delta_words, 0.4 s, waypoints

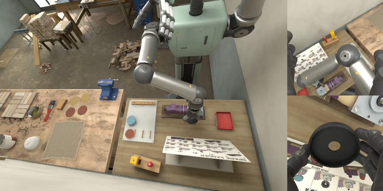R 134 955 336, 0 100 0, 93 0 36, 75, tips 0 -48 145, 23 39 147, 0 45 146, -23 38 147. L -44 313 443, -46 61 -64, -73 15 67, 126, tips 0 76 145, 23 -74 147, 0 -74 147, -23 -74 147. Base. Camera 1087, -18 85 49, 98 21 0

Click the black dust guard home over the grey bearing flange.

R right 65 up 7 away 69 ccw 11 close 15t500540490i500477496m500477497r500476495 L right 2
